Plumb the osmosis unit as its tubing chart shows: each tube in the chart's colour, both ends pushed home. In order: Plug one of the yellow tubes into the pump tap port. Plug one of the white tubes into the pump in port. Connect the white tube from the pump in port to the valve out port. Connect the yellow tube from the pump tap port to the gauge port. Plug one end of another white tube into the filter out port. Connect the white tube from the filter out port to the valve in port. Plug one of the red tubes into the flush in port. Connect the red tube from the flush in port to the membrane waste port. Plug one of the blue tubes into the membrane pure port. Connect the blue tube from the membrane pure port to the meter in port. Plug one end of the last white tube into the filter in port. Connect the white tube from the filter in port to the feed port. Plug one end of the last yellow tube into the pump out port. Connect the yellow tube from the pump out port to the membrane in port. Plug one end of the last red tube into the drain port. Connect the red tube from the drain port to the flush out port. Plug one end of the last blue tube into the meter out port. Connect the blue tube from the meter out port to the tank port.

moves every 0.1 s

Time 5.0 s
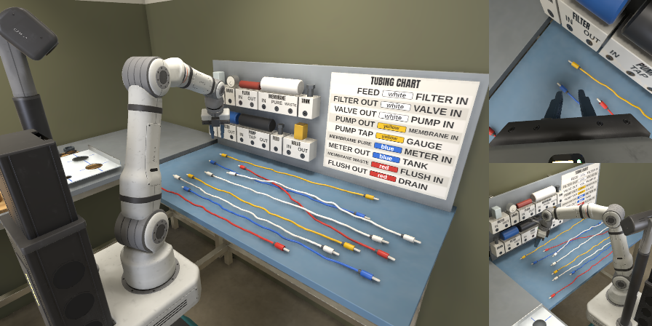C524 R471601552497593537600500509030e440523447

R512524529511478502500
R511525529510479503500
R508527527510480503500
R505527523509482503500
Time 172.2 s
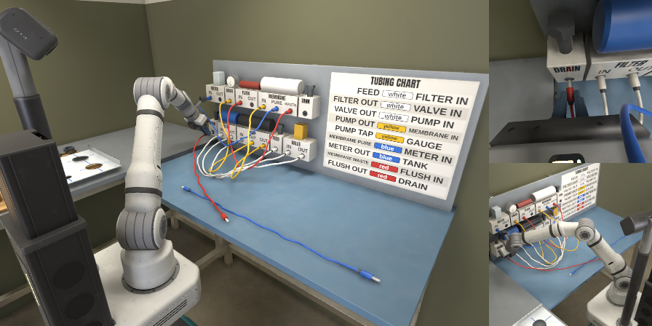C524 R455610598539580545576499435013e430540481

R504499504
R503500504
R504499505
R504499506
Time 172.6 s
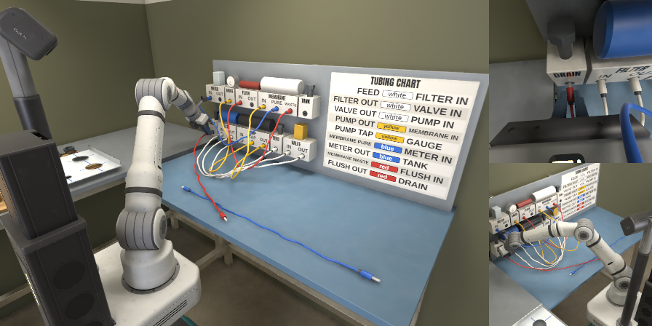C524 R456610599539580545576499435013e430541483

R504499506
R504499505
R506500507
R507500508
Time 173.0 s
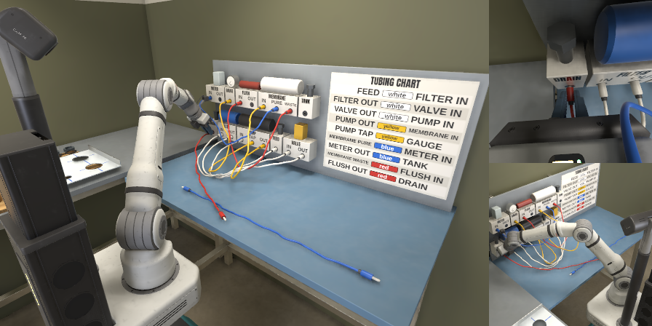C524 R457610600539581544576499435013e431542484

R507500508
R500500501500500500500
R500500501501500499500
hold
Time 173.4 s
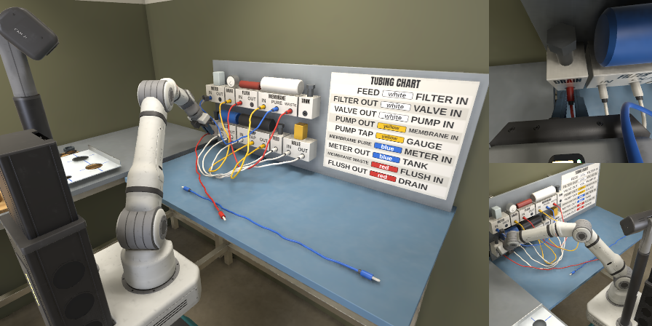C524 R458610601539581544575499434013e431542484

hold
hold
hold
R500499500501499500500
hold
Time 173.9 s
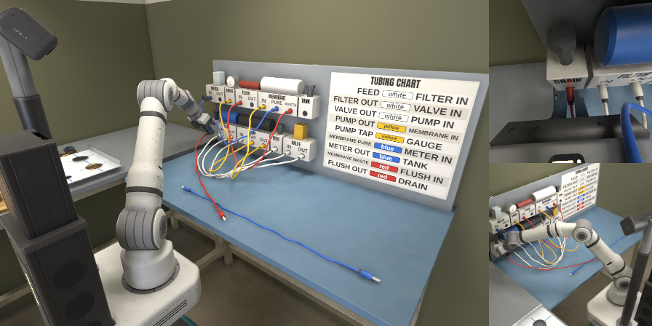C524 R458610601539580545576500435013e431542484

hold
R499499500
R499499500500500500514
R499499500500500500509
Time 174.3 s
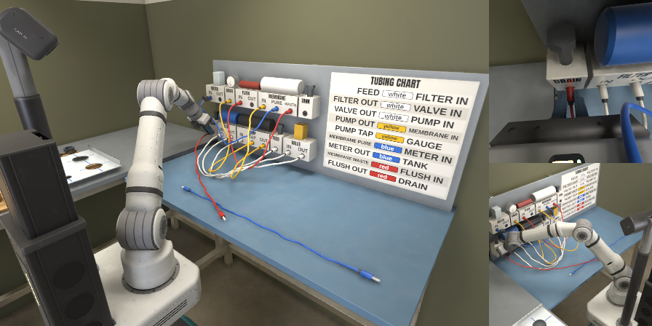C524 R458610601539580545576500435013e431542484

hold
hold
R498498497
R494493493500501500500
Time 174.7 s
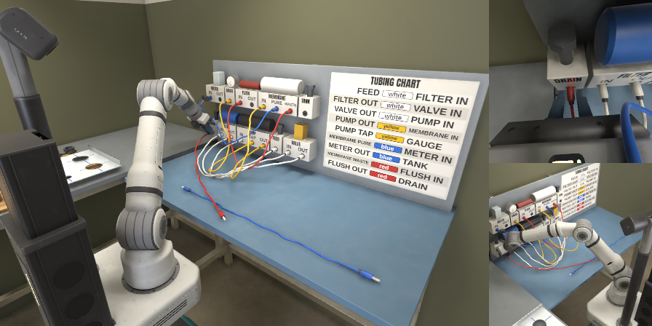C524 R457610601539580545576500435022e431542483

R489487488500503500500
R483485482500504500500
R477485475500505500500
R471484467499507500500
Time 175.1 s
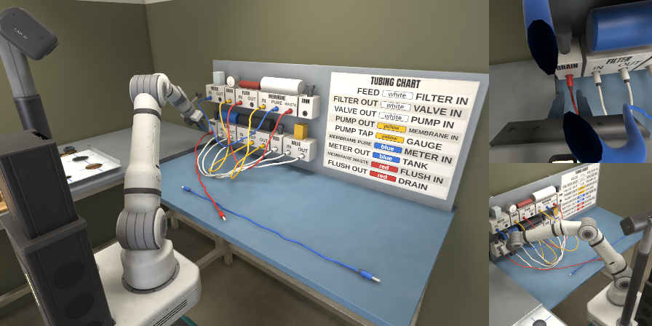C524 R450604593542580544572500431022e427536477

R467486461499509500500
R465488456500511500500
R469491452500513500500
R478495449499515500500
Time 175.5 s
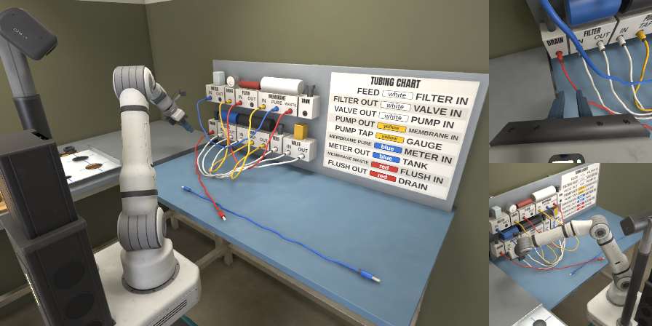C524 R436599574549579537560500420022e422529464

R490500446499517501500
R502503444499519501500
R512506442499521500500
R518508441499523500500
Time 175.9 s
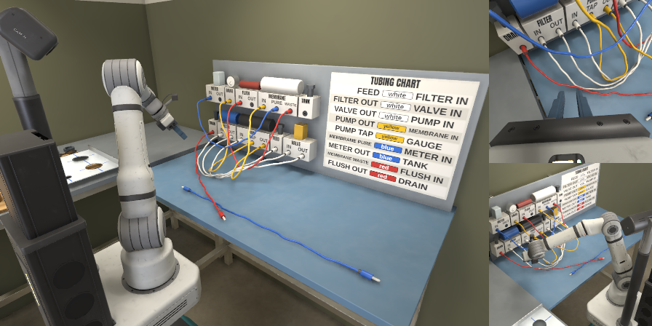C524 R436599550556580522537500407022e422524451

R520509440499523500500
R521509439499523500500
R522509439499523500500
R522509439499523501500
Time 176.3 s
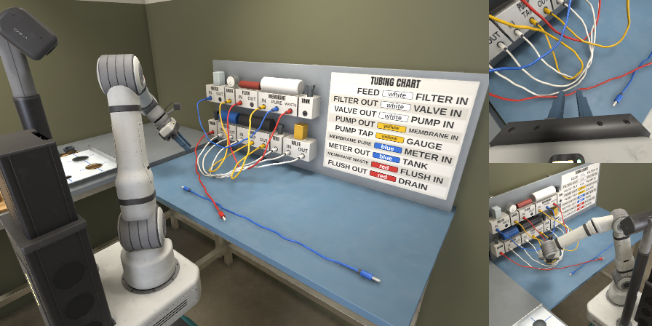C524 R445603524561579503504500400022e425520439

R521509440500523501500
R521508440500523500500
R521508440499523500500
R522509440499523500500
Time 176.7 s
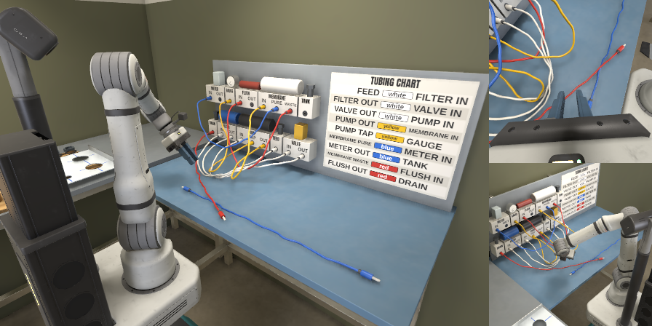C524 R455607499558580483471501404022e428519426

R522509439499523500500
R521509439499523500500
R521508440499523500500
R522508440500523500500
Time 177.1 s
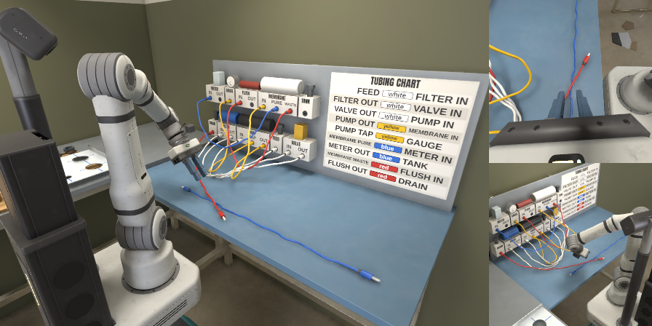C524 R464611473549580465441501419022e428519413

R522509442500523500500
R521511449500522500500
R520513460499520500500
R519515472499518500500
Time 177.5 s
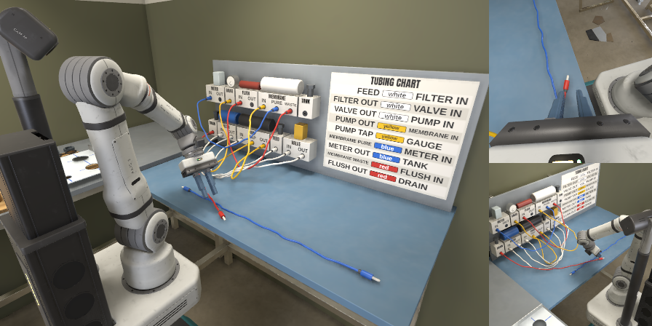C524 R474616451535580451419501442022e424519407

R516516486499514500500
R513514497500510500500
R509511503500506500500
R505507504500503500500
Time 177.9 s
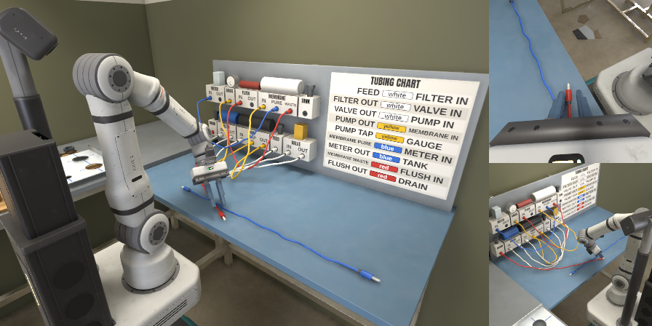C524 R479622448526580446410500456022e427519416

R502503502
hold
R500500500
hold
hold
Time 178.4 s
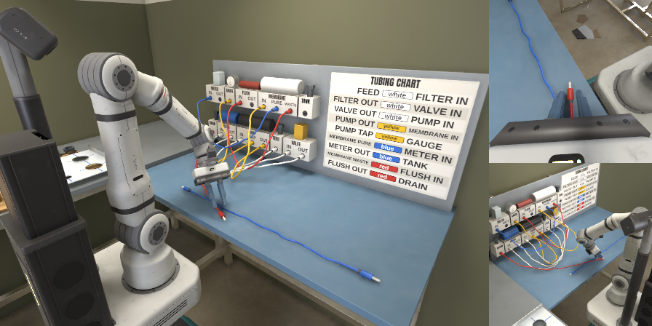C524 R480622449526580446410500457022e427519417

R501504498
R502509497
R502513497
R501514498
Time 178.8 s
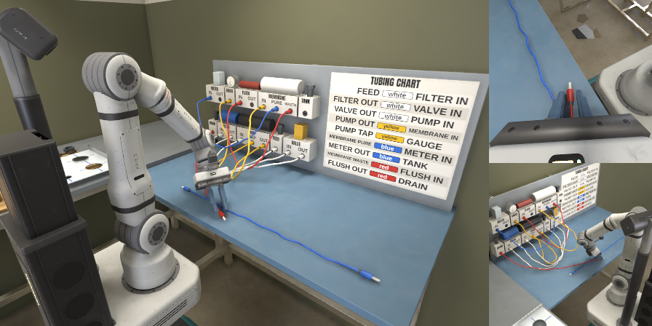C524 R480627448526580446410500457022e429519419

R500512499
R500508500
R500504500
hold
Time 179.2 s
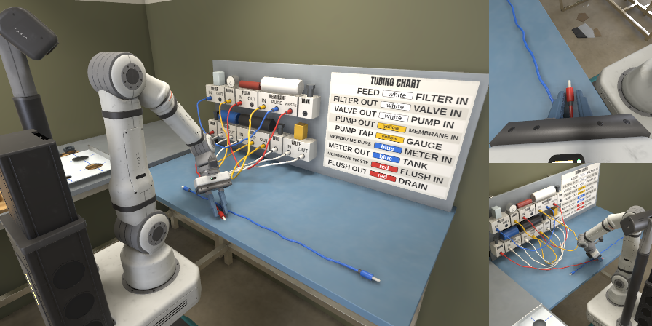C524 R480630448526580446410500457022e430519422

hold
R500500500500500499478
hold
R500500500500500500500
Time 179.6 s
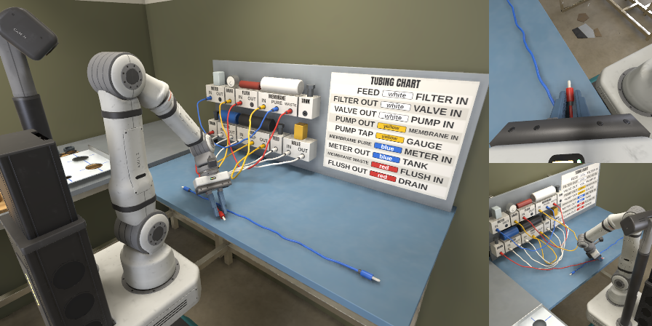C524 R480630448527580446410501457014e430519422

hold
hold
hold
R500498500
R500495501
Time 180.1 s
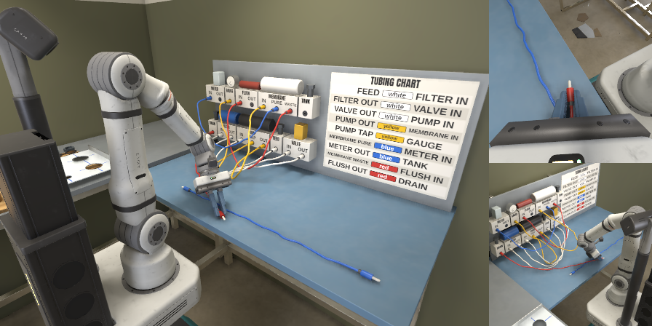C524 R480629448527580446410501457013e430519422

R499491504500498500500
R498486507500497500500
R497479513500494500500
R498474521500489500500
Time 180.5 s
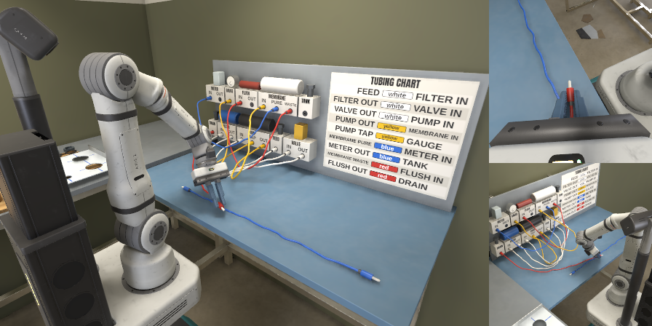C524 R479622452531580448413501450013e428519418

R499471529500485500500
R500469536500481500500
R501469541500477500500
R502469544500476500500
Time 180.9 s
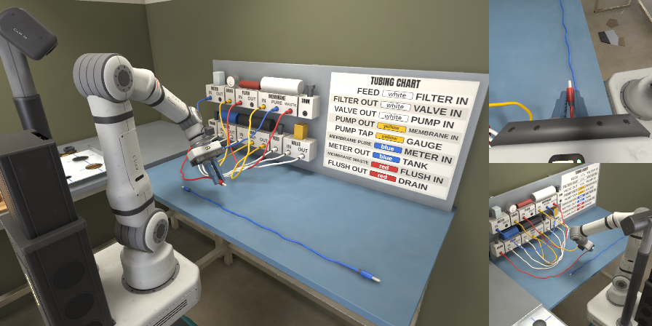C524 R479610466543580458429501429013e427519414

R503470545500475500500
R505471545500475500500
R508471545500475500500
R511472546500475499500
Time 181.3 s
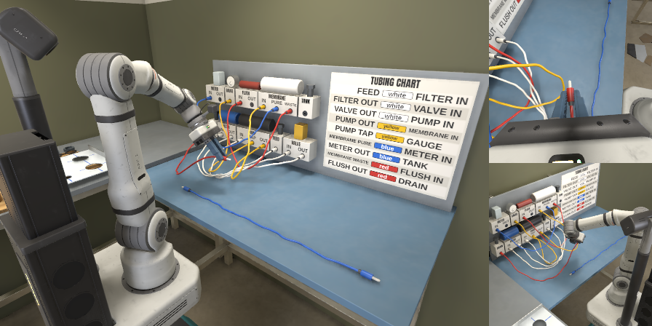C524 R482595488556580478464500407013e428519415

R513473546500475499500
R514473546500475500500
R514474546501474500500
R513474546501474499500
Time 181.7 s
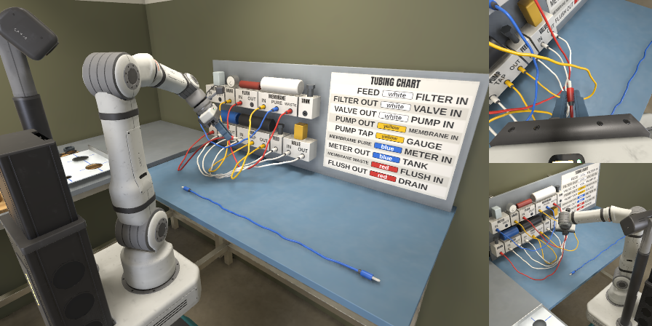C524 R487584508560580501502500400013e429519419

R512474547501475499500
R512474548500475500500
R512475548500475500500
R511475547501475500500
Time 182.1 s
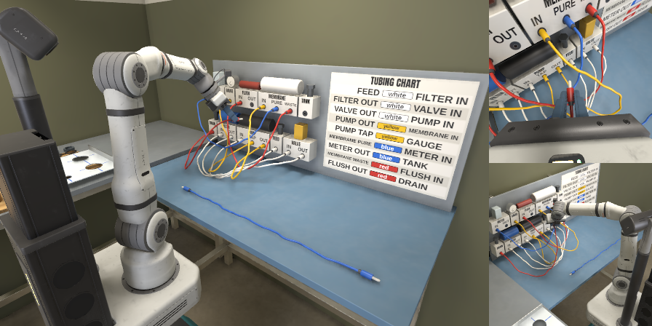C524 R492573529556580522538499408013e431519427

R512477546501475500500
R513482544501477499500
R514489539501480499500
R513495532501482500500
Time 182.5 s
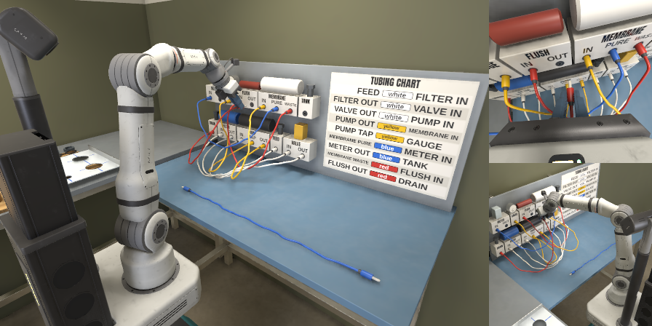C524 R496567545547580538563499423013e435520437

R513500523501486500500
R511505516500491500500
R508505510500495500500
R504504505
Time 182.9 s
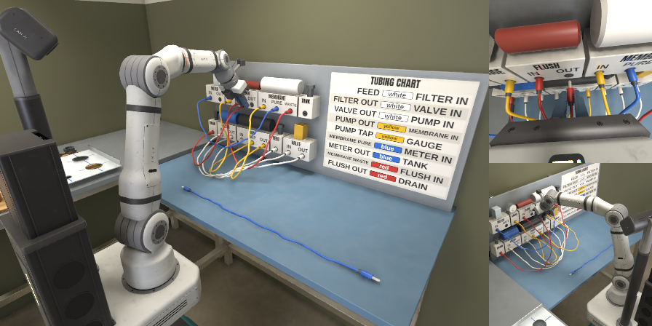C524 R501568554540580545575499434013e439522442

R502501501500499500500
hold
hold
hold
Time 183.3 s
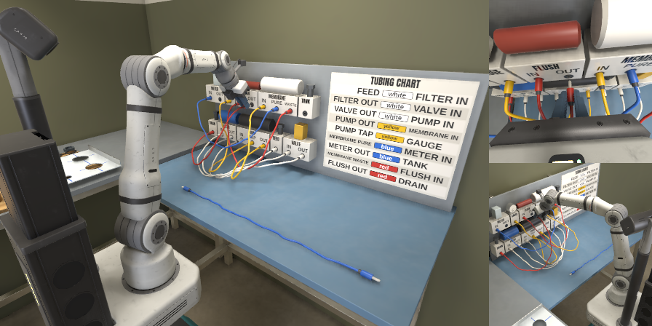C524 R501568554540580545575499434013e439522443

hold
R501500501501500499500
R502500503502500499500
R502500503502500499500
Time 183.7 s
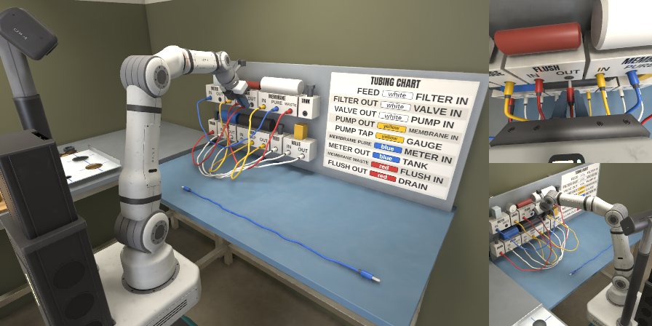C524 R502568554541579547575500434013e439522443

R502500503502500498500
R502500503
R503500504
R504500505
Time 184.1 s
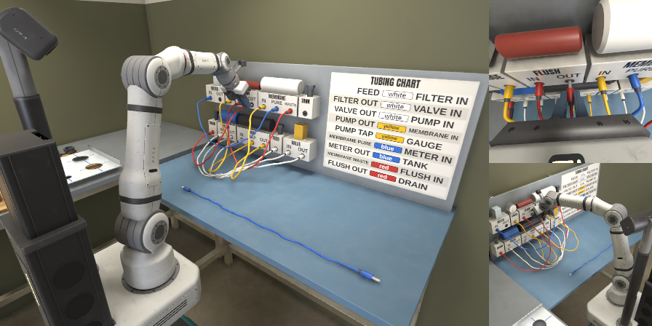C524 R503568556542577548575499434013e440522444

R504500504
R504500504
R505500505
R505500505
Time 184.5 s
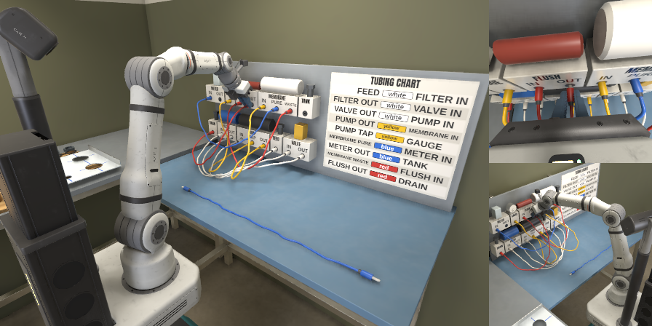C524 R505568558542577548575500434013e441523446

R505500505
R506500506
R507500507
R507500507
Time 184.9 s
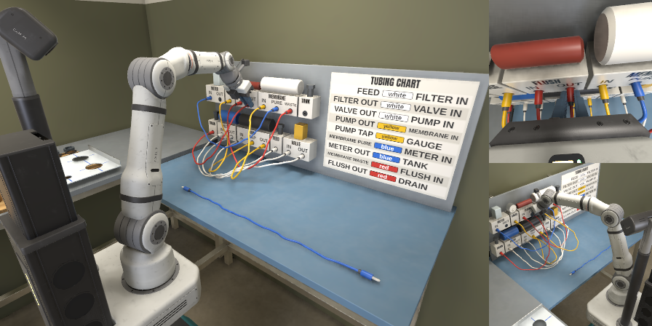C524 R506568559541578547575500434013e442523448

R507500507
R501501501500500500500
R501501501501500499500
hold
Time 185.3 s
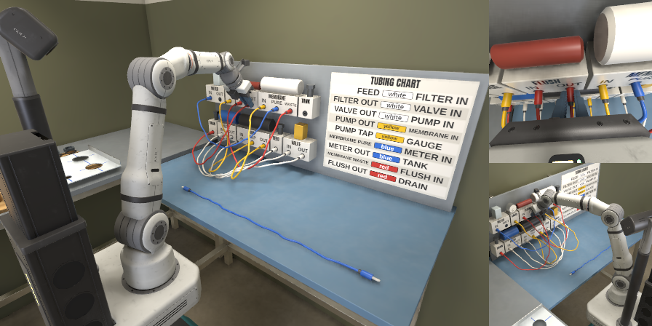C524 R506568559542578547575500434013e442523447

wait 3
R501500501
R500500500
hold
hold
R500500500500500500515
R500500500500500500512
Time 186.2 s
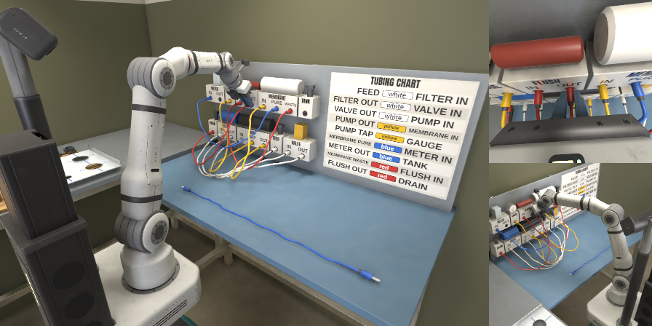C524 R506568559542577547575499434013e442523447

hold
hold
hold
hold
R498497498
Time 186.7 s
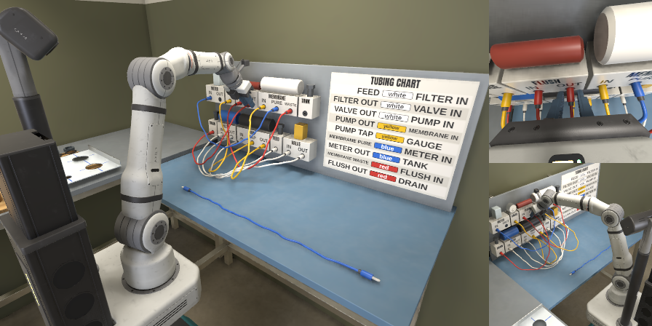C524 R506568559542578547575499434025e442523447

R496494495500499500500
R491491491501497500500
R487490486500495500500
R481492481500492500500
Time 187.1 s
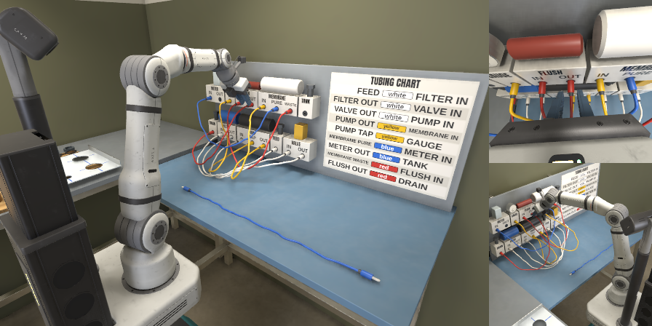C524 R501565554539577550579500439025e439522442

R475498476500487500500
R469505471500483500500
R464511467499479500500
R462516465499477500500
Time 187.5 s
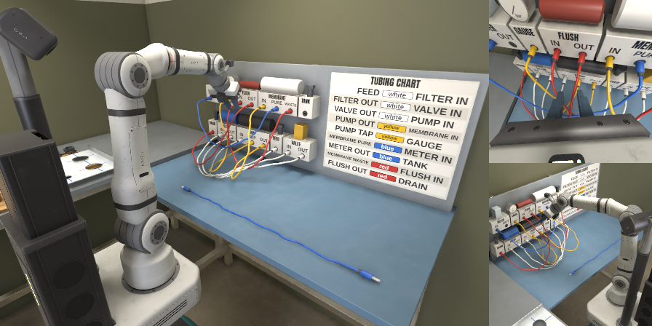C524 R487568541524577558593499463025e432519426

R462518463499476500500
R463520462499475500500
R465523461499475501500
R468526461498475501500
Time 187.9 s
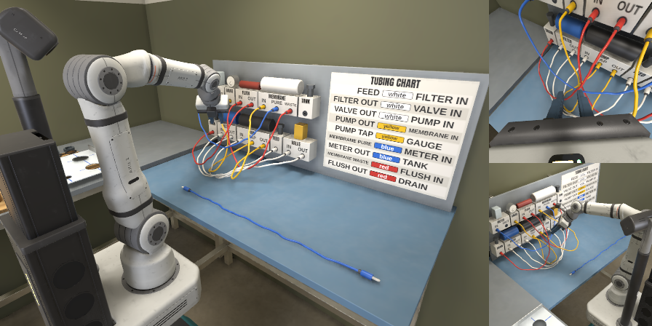C524 R472577524501578563600499499025e423519411

R470530462498474500500
R473534464499474500500
R476538464499475500500
R477540464498475500500
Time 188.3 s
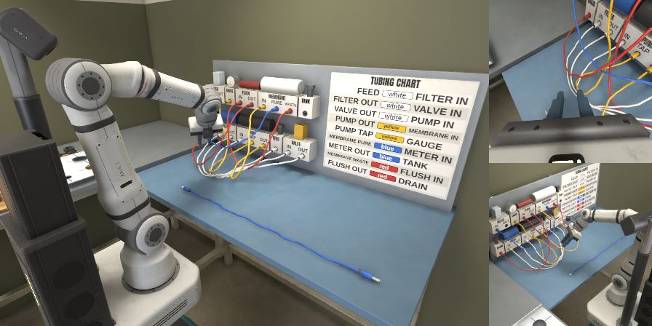C524 R460592508479578558593499536025e417520405

R477540465498474500500
R478540467498475500500
R479541470499476499500
R481539476499478499500
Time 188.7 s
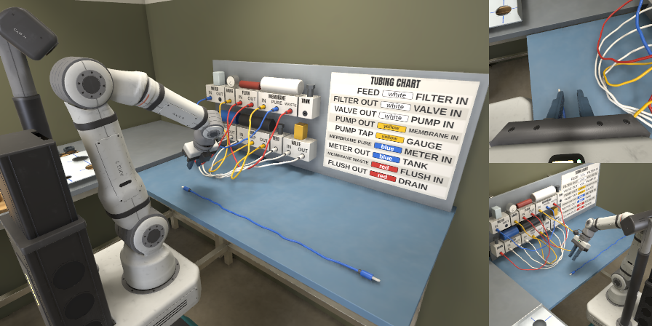C524 R451610494460579546574499567025e417520407

R484535484499480500500
R488530491499484500500
R493523497499489499500
R496516499499494499500
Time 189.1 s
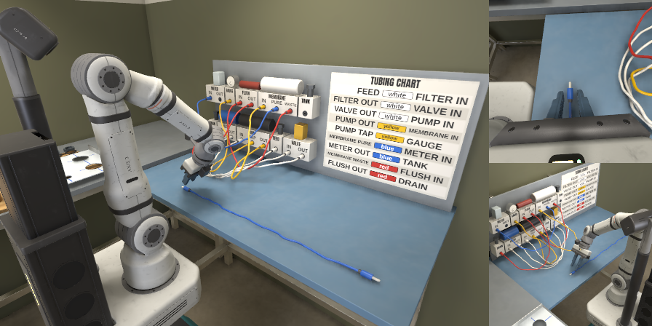C524 R446622491452580536559499581025e424519415

R498509501499497500500
hold
R500500500500499500500
hold
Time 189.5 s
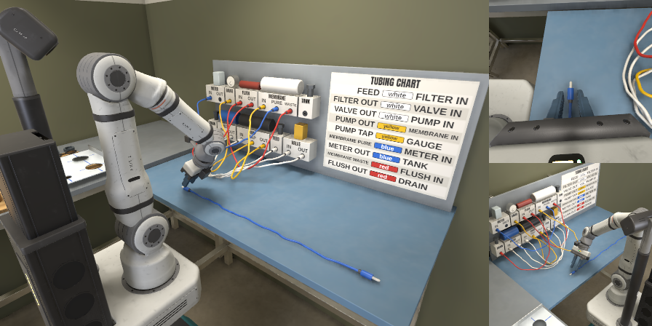C524 R446623491451580534557500582025e426519417

R500500500
hold
R499502501
R498505501
R497509501500499500500
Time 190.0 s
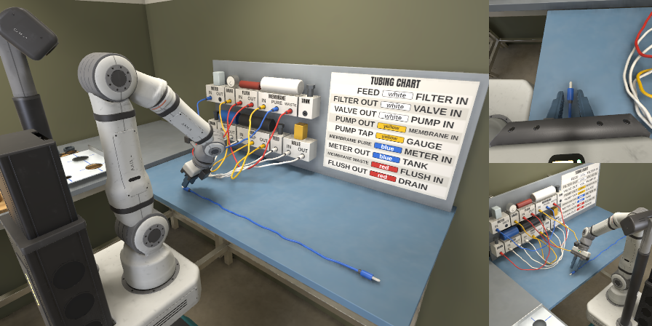C524 R446624492451580534557500582025e427519418

R497512501
R498513501
R499510500
R500506500
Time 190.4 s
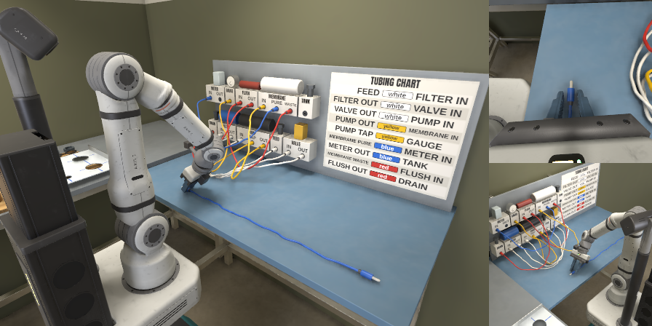C524 R445629492450580534556500583025e430519421

hold
hold
hold
R500500500500500500475
hold
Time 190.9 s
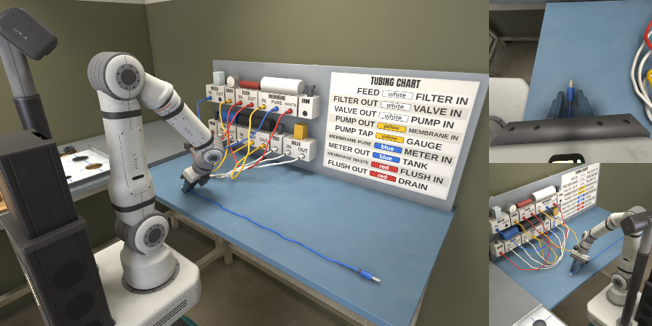C524 R445630492450580534556500583025e430519421

hold
hold
hold
hold
